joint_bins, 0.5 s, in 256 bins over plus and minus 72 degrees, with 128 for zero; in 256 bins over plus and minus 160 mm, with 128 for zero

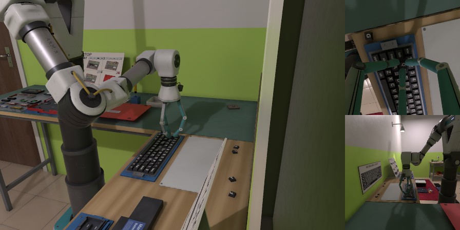R joints 34 15 -73 111 37 -104 127, 383 59 32, 0 1 -100, 68 -73 0, 14, tips 0 -14 199, 12 7 199, -11 6 199. Torso joints 487. Base. Camera 628 -825 474, -24 90 -37, 97 25 -3

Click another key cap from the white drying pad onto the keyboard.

128 128 128 128 128 128 128 0 128 128 128 129 128 128 127 128 128 128 128 128 128
